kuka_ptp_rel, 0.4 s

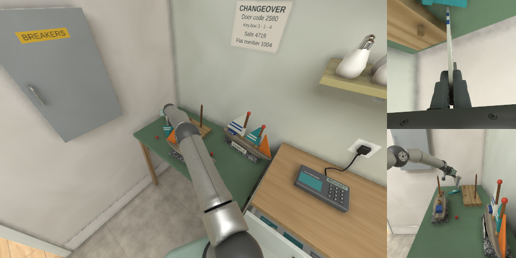R joints -2 74 -1 39 1 16 0, 938 23 969, 79 1 -62, -2 100 0, 4. Torso joints 588. Head -19 41. Camera 13 123 1607, 71 -24 -66, -32 -95 0

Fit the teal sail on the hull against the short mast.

PTP_REL {A1 -0.50, A2 -2.85, A3 -0.24, A4 4.88, A5 0.07, A6 -0.15, A7 0.42}
GRIP(0.1)
